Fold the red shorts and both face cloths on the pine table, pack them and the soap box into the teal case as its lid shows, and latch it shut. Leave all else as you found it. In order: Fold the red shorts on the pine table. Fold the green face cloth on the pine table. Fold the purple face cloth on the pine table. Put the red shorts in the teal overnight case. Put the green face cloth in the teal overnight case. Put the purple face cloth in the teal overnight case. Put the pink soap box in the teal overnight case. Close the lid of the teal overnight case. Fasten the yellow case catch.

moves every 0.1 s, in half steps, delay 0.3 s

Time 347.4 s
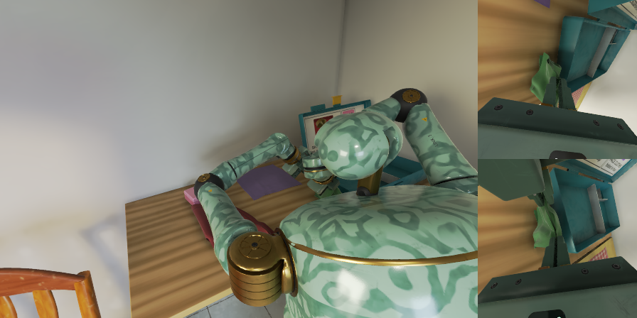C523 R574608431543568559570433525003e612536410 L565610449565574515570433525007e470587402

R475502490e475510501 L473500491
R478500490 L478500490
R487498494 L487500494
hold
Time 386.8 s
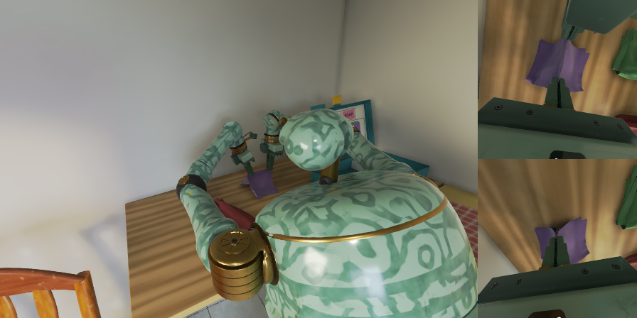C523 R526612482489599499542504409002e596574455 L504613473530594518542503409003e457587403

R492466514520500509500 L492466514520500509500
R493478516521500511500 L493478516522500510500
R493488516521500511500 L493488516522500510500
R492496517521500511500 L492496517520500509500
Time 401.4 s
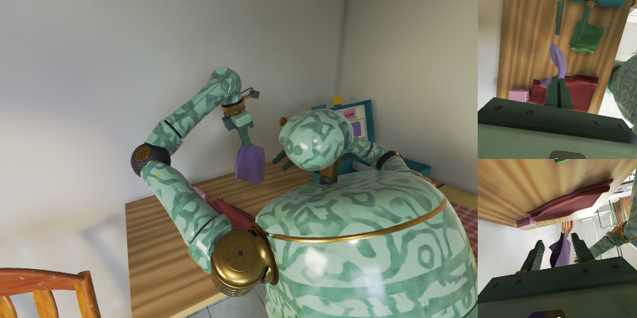C523 R530592446421549464541501409053e636598449 L501565432522594525541514410003e442551381

Re515452491
Re508448490
hold
hold
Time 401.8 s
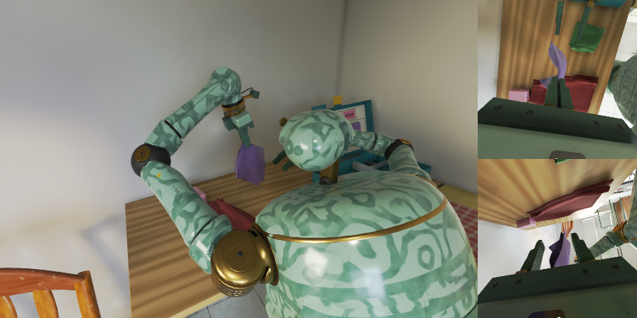C523 R530592446420549464541501409053e640586448 L501565432522594525541514410003e442552381

hold
hold
hold
hold
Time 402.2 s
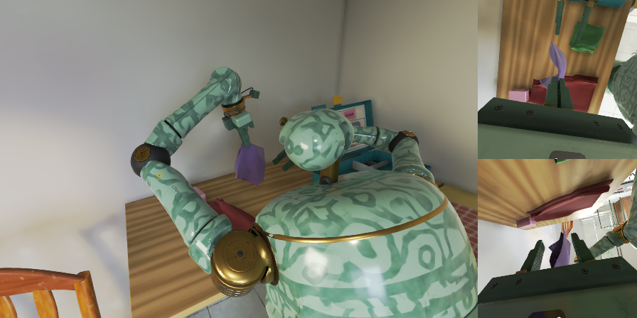C523 R530592446420549464541501409053e642580446 L501565432522594525541514410003e442551381

R501500497
R502500499501500497500 L502506499498502501500
R503498501503500493500 L502516499496506500500
R501496502504500488500 L503524501494510501500
R499496503507500484500 L502528503494510501500
R502496503507500484500 L504532502491512501500
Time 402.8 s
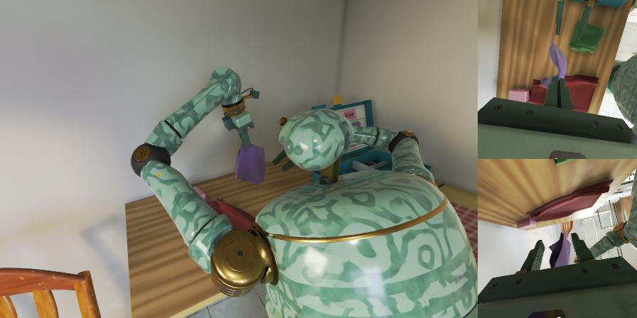C523 R530592446420549464541501409053e642580446 L501565432522594524541514410003e442552381

R502496503508498486500 L504534502491514501500
R502496503508500486500 L502534503491514501500
R501496502507500484500e484468500 L502532503491512501500
R501496502505500485500 L504530502491512501500
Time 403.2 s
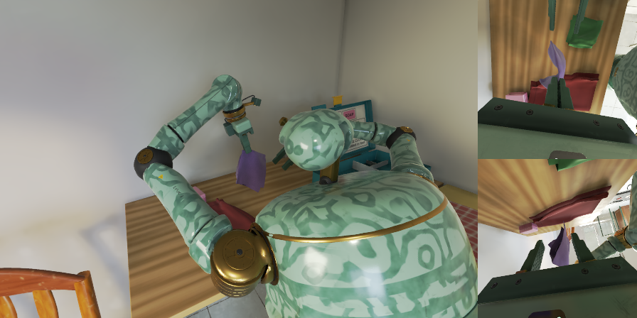C523 R530592447426559466541500409053e639575447 L502572433523596517533509406003e442555383

R501496502504500488500 L503526501494512501500
R503496501504500491500 L503518501496508500500
L502508499
hold
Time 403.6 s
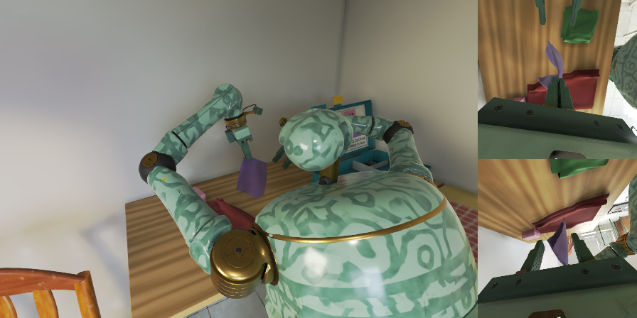C523 R530591448433568469542500409053e635570447 L503580434524597508524502403003e442560387

hold
hold
hold
hold
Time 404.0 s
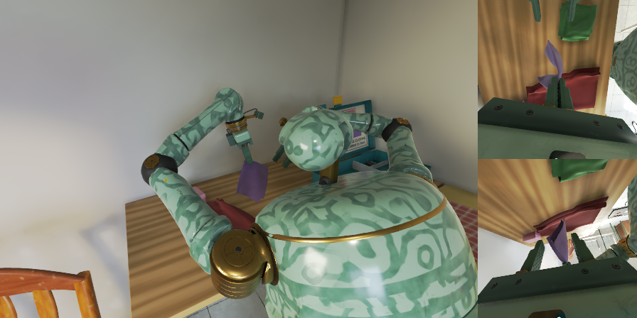C523 R531591448436571470542499409053e634568447 L503582434524597505520500402003e442562388

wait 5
R499498498
R492494498502496496500
R482488497504492495500
R475484494505492492500
R472484493506490491500
R470488493507488489500
R467492492506486487500
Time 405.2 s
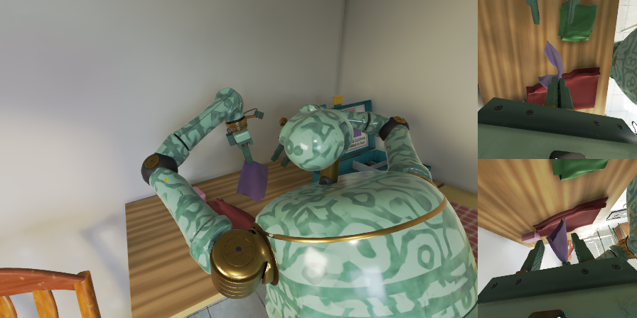C523 R529590448439573469545500410053e631566448 L503582434524597505520500402003e442562388

R465498489507486489500
R466504486506488491500
R472514484504494495500
R477524486
